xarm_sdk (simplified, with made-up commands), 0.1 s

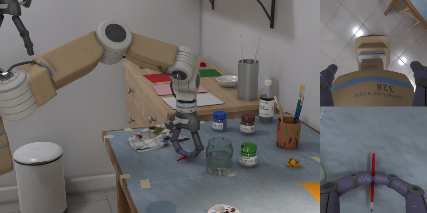R 476 -494 770, 0 0 -100, 24 97 0, 0, tips 0 -9 130, 0 7 131. L 283 -25 1089, 0 0 -100, 0 -100 0, 126, tips 0 75 146, 0 -74 147. Camera -699 -1100 1359, 82 48 -31, 50 -86 -1
right.set_servo_cartesian([476.0, -494.3, 769.6, -180.0, 0.0, 166.0])
right.set_gripper_position(0)
right.move_thumb(0.0, -9.2, 130.0)
right.move_index(0.0, 6.8, 130.9)
left.set_servo_cartesian([283.0, -24.5, 1089.2, -179.8, 0.2, 0.0])
left.set_gripper_position(850)
left.move_thumb(0.0, 74.6, 146.0)
left.move_index(0.0, -74.1, 146.5)

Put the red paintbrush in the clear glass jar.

right.set_servo_cartesian([475.8, -495.9, 793.7, -177.3, -2.3, 170.0])
right.move_thumb(0.0, -6.3, 127.9)
right.move_index(0.0, 1.3, 127.9)
left.set_servo_cartesian([283.1, -24.5, 1089.3, -179.9, 0.2, 0.0])
